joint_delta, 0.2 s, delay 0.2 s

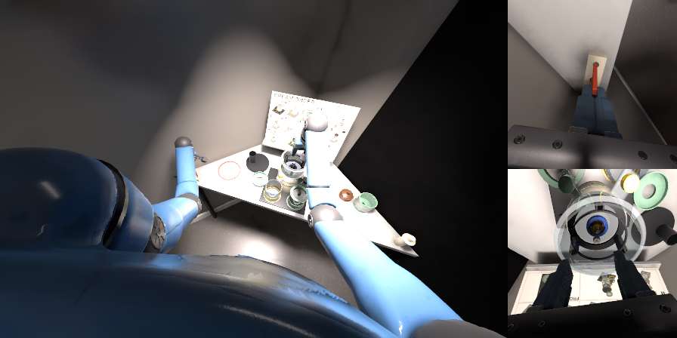R joints -19 37 81 -2 -106 8, 641 -27 1095, 21 4 -98, -18 98 0, 57. L joints 34 23 70 -7 -88 54, 495 531 910, 1 16 -99, -100 3 -1, 5. Torso joints 801. Base. Camera 98 24 1715, 53 18 -83, 32 -95 0

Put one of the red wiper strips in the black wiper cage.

R572476559499462496500 L423487633498374485495 B500500500
